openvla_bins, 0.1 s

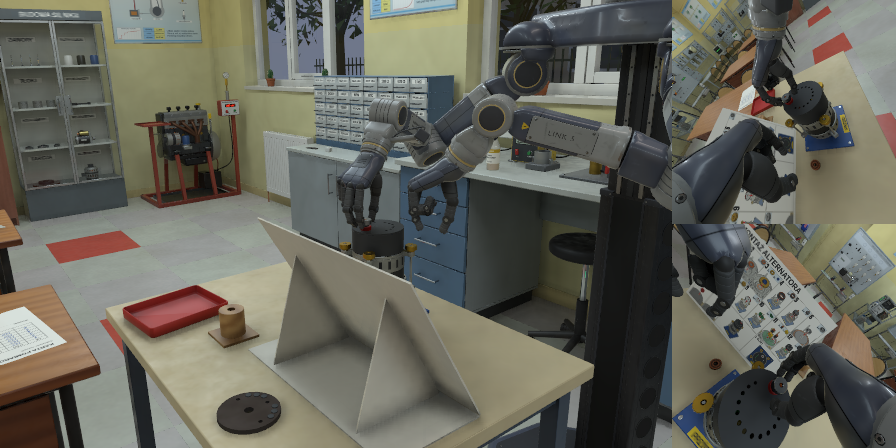R 61 -11 1174, 3 96 29, -62 25 -74, 32, tips 15 23 124, 24 70 125, 7 70 125, -10 40 66, -21 39 59. L 180 2 1046, 3 96 28, 87 11 -48, 17, tips 15 -24 124, 15 -70 125, 6 -43 74, -10 -41 66, -21 -39 59. Base. Camera 1360, -3 -96 -28

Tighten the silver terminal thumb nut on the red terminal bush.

128 127 128 127 107 122 67 128 132 128 128 124 128 128 124 128 128 128 128 128 128 128 128 128 128 128 128 128 46 128 128 128 128 128 128 128 128 128 128 128 128 128 128 128 128 128 128
